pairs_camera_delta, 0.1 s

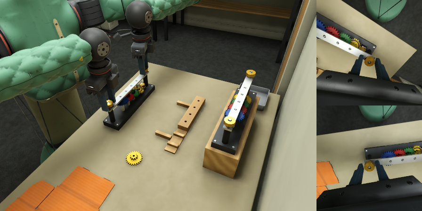R -162 -7 783, 5 75 66, 38 -62 68, 35. L -55 -144 930, 4 75 66, 21 -66 73, 35. Camera 606, -5 -75 -66

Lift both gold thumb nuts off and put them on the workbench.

R: position x=+0 y=-1 z=+0 rotation rx=+1.2 ry=+21.0 rz=+18.5 | L: position x=+0 y=-1 z=+0 rotation rx=+0.7 ry=+20.6 rz=+18.2
